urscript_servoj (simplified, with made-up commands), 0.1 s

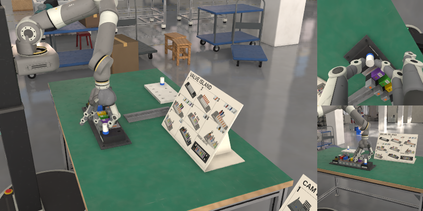R joints 17 66 -63 114 58 67 91, 250 -446 92, 0 0 -100, -63 77 0, 20, tips 0 -23 176, 30 102 174, 0 20 177, -30 95 176. Torso joints 867. Base. Camera -180 -1741 809, 43 80 -42, 88 -47 0
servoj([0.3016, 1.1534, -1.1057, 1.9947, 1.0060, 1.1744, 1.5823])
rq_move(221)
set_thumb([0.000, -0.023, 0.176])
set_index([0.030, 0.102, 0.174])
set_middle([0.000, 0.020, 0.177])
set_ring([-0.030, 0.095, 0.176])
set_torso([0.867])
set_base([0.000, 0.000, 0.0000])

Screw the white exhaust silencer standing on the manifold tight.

servoj([0.3051, 1.1517, -1.1036, 1.9954, 1.0058, 1.1714, 1.5808])
set_thumb([0.000, -0.024, 0.176])
set_index([0.030, 0.101, 0.174])
set_middle([0.000, 0.021, 0.177])
set_ring([-0.030, 0.095, 0.175])
set_base([0.000, 0.000, 0.0002])
